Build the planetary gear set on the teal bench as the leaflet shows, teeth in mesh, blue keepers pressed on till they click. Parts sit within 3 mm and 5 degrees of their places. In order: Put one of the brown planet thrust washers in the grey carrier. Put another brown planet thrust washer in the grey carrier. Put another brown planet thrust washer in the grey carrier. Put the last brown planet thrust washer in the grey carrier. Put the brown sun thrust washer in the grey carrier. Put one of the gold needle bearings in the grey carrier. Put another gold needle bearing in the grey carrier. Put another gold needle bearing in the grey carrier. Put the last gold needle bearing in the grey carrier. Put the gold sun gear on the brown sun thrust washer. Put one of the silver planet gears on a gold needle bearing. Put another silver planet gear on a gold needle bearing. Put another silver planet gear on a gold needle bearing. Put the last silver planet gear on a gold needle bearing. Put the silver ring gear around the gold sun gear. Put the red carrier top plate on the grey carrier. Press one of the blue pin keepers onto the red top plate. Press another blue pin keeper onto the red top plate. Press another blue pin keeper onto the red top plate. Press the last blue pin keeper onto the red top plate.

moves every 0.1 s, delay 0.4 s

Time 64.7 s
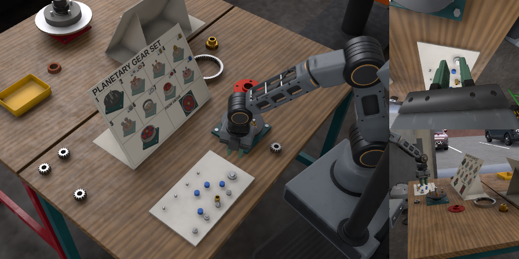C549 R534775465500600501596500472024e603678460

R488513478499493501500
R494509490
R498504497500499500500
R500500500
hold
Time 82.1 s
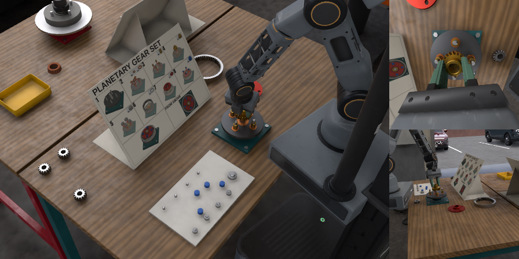C549 R544769507516594530588500453032e579651483

hold
hold
hold
hold
R500489500
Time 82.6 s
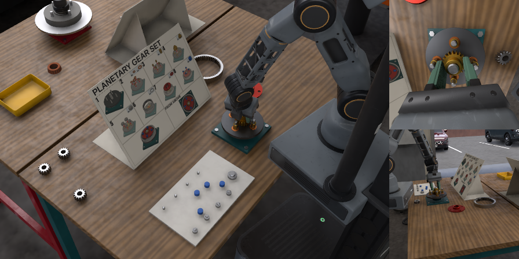C549 R544775507516594530588500453038e575654484

R500478500
R500474500
R500478501
R500487501
R500495500
hold
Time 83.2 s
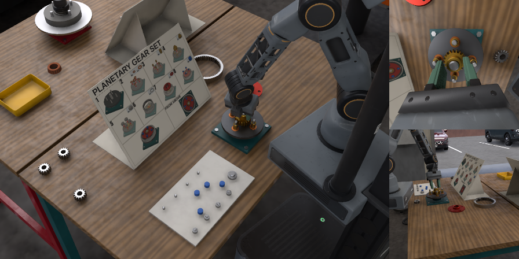C549 R544770507516594529588500453038e579651483

hold
hold
B499500504
B498500512
B497500522
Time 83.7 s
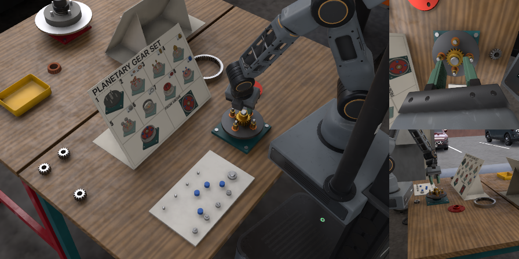C549 R544764507516594529588500453038e584649482

B495500531
B494500539
B492500546
B491500553
R500500499 B490499559
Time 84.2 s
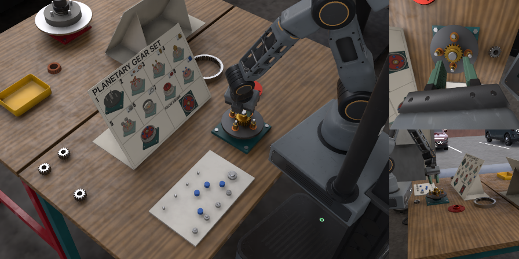C549 R543764502515594530590500456038e584649480

B489499565
B488499570
B488499574
B487499579
B486499582
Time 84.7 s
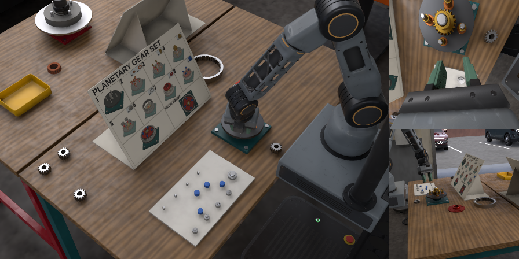C549 R540764482509594532597500474038e585649469

B486499583
B486499584
B486499584
B486499583
B487499581
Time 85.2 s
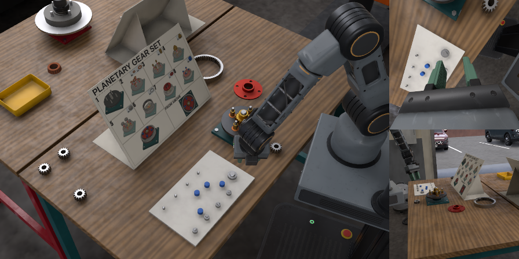C549 R544764452499594534600500503038e590649453

B487499577
B488499574
B488499570
B489499565
B490499558
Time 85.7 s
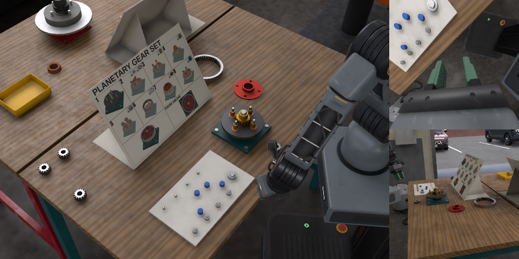C549 R556764423489594532594500533038e600649437

B492499550
B493499543
B494499536
B495499528
R499500501 B497499519
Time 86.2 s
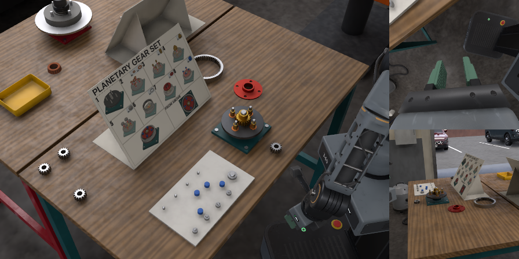C549 R573764403482594528584500555038e612649427

B498499510
hold
hold
hold
R494502512499500499511 B500500500
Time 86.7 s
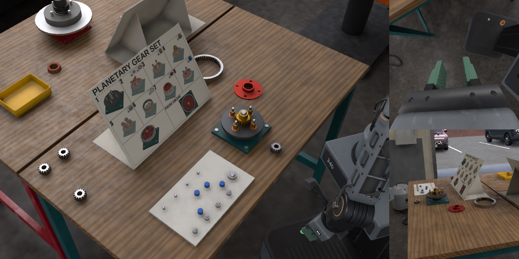C549 R581764396479594526577500564038e619649424

R489504526498501498500
R483507539496501497500
R480508547495501497500
R479508551495502497500
R480508552496502497500
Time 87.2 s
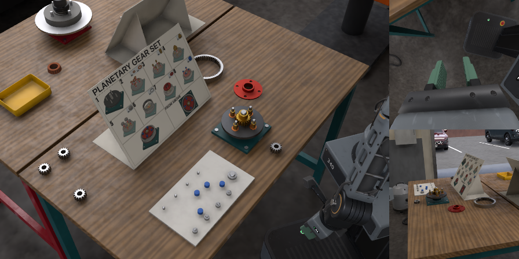C549 R580765399480595525577500564038e619648424

R484509552496501496500
R487509552496501496500
R492508553496501497500
R496508553496502497500
R500508554495502497500
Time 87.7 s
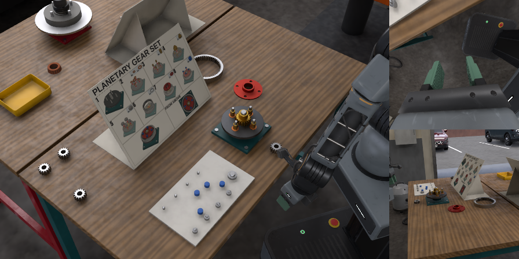C549 R569769425487598517579500561049e613647435

R504508554495501497500
R509508555496501497500
R511508555497501497500
R512508555496502497500
R512508553496502497500
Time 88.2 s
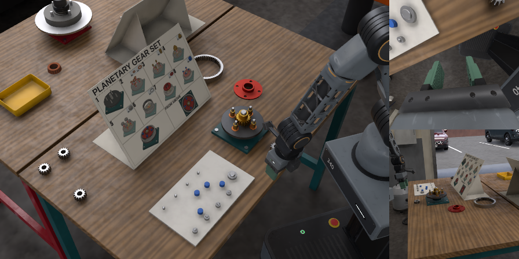C549 R566774453493599508580500559049e606648448

R510510540497501497500
R506510525
R502507511500500499500
hold
hold
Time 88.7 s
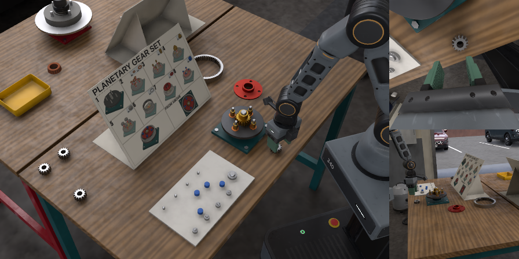C549 R571778481499600500582501557049e603651465

hold
hold
R499508500
R499516499
R499520499
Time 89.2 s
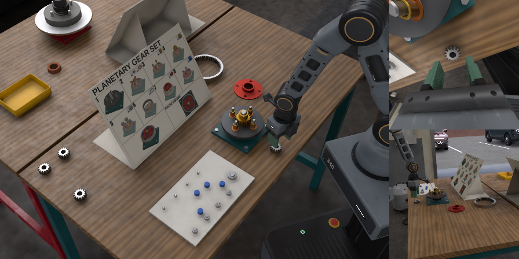C549 R572781485500600500582500557049e601653470

R500520499
R500519499
R500516500
R500509500
R500503500
